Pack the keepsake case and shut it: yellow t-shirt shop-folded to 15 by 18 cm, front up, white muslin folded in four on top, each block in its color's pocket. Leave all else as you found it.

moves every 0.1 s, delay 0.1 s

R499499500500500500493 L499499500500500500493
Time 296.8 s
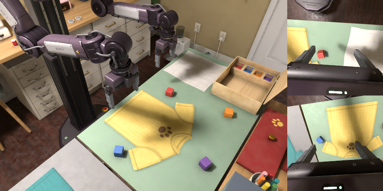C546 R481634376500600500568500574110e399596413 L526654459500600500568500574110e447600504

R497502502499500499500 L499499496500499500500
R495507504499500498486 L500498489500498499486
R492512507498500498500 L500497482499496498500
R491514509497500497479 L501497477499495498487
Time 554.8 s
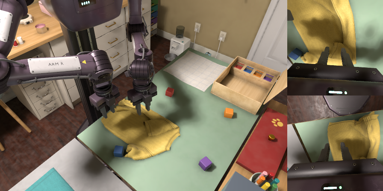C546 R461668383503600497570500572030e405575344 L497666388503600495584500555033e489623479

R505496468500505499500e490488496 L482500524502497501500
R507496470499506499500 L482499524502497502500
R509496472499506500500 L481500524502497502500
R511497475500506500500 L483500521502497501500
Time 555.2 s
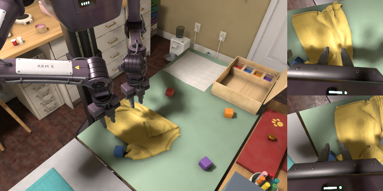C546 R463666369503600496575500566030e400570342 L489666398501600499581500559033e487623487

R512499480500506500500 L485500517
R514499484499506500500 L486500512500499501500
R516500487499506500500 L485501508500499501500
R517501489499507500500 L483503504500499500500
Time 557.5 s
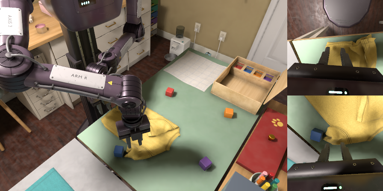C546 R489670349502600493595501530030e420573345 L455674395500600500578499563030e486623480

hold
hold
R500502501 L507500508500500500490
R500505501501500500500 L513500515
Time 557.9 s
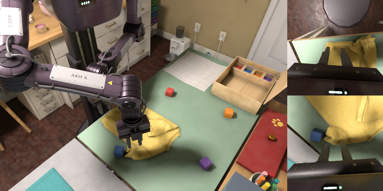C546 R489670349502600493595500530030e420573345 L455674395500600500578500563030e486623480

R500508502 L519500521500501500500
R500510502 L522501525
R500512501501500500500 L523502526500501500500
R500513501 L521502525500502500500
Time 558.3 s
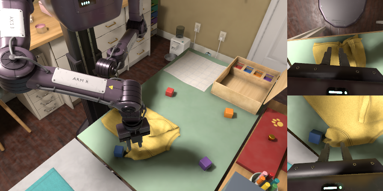C546 R489674349501600494595500530030e421575346 L464675405500600501578499562020e489623489

R499514500501500501500 L519503521
R500514500501500501500 L515504517
R501513501501500500500 L511508512500500500500
R499512501501500500500 L508512508
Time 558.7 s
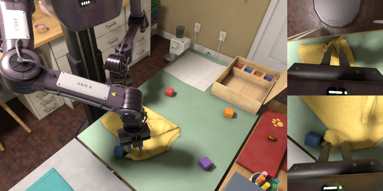C546 R490681349501600496595501530030e423578348 L472676413500600500579500561020e491621500

R499511501501500500500e505502503 L506516507
R500509501501500500500 L504518506
R500506500 L504516505
R499504501 L503511504
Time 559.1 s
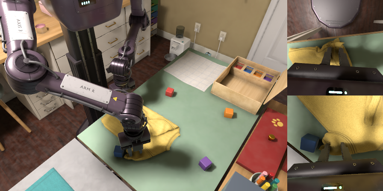C546 R489685349500600498595500530030e424579349 L474684415500600501579500561020e492621503

R501502501 L501505503
R502502502500500500490 L501502503
R503502502500500500490 L502502503500499500500
R504502502500500500490 L503501505500497500500
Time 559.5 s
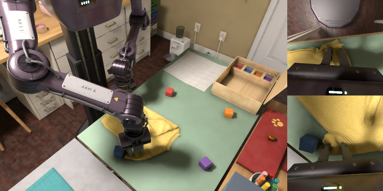C546 R490686349500600498595501530031e425580350 L475685416500600500579500561020e493620504

R504502502500500499490 L505501507500495500500
R504502503500500499490 L507501509500494500500
R504502503 L507501510500493500500
R503502503500500500490 L507501510500492500500
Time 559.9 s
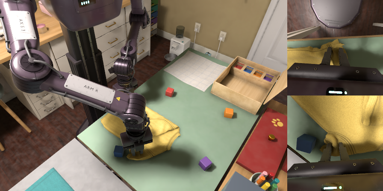C546 R492686349500600498595501530021e427580350 L477685418500600500575500567020e493620507

R502502502 L507501509501492499500
R501502501500500499494 L507501509501493499500
R500502501500500499494 L505501507500495500500
L503501505500497500500
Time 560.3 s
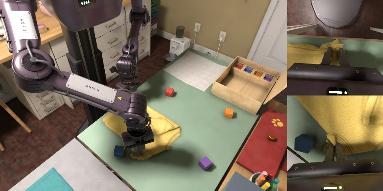C546 R492686349500600498595500530006e428580351 L480685422500600500567500574020e493619510

L501498503
L500494502
L499489501
L499485500500499500510
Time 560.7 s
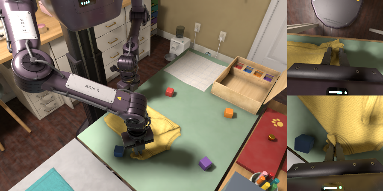C546 R492686349500600498595500530006e427580351 L481684423500600500566500576020e493618511

L499485500
L498487499500500500500
L495491496500501500500
L492494491
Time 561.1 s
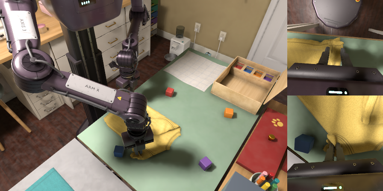C546 R492686349500600498595500530006e427580351 L480678422500600500565500576030e492618512

L487495486500502500500
L482495481500503500500
L478495476500503500500
L476496474500504500500
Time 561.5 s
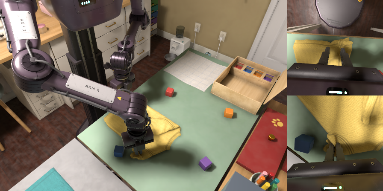C546 R492686349500600498595500530006e427580351 L474676415500600500568500574030e493620505

L475497473500504500500
L475497473500504500500
L478497476500503500500
L481498479499503501500
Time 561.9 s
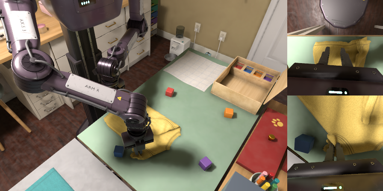C546 R492686349501600498595500530006e427580351 L463674403501600501572499569030e490623491

L486498485499502501500
L490498491500501500500
R499502501500500500490 L495499496500501500500
hold
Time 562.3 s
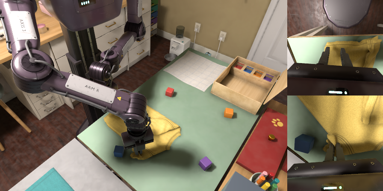C546 R492686349501600498595500530006e427580351 L457674397500600500574499568030e488623482

hold
hold
hold
hold
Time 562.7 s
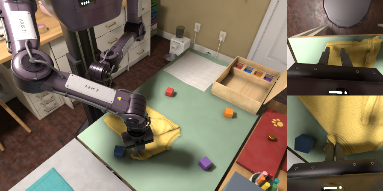C546 R492686349501600498595500530005e427580351 L457674397500600500574500567030e487623482

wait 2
L500503499
L499507498
L499511496
L498513494
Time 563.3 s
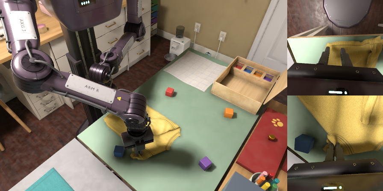C546 R492686349501600498595500530005e427580351 L457676396500600500574500567030e487623481

L498514494
L498514494
L498514495
L498512495
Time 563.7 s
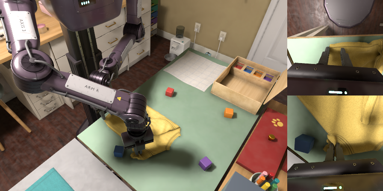C546 R492686349501600498595500530005e427580351 L456683393500600501574500567030e487623478

L499509496
L500506498
hold
L502502503500500500490
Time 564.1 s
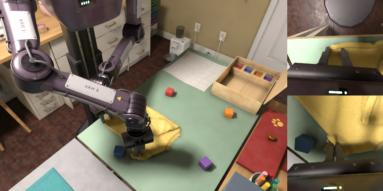C546 R492686349501600498595500530005e427580351 L456686391500600500574500567030e486622476

L503502504500500500490
L504502504500500500490
L504502505
L504502505500500500490
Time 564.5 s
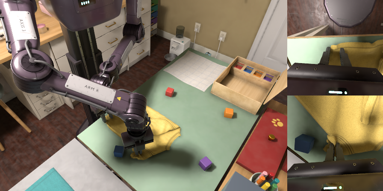C546 R492686349501600499595500530005e427580351 L457686392500600500574500567021e486622477

L503502504500500500490
L502502504
hold
hold
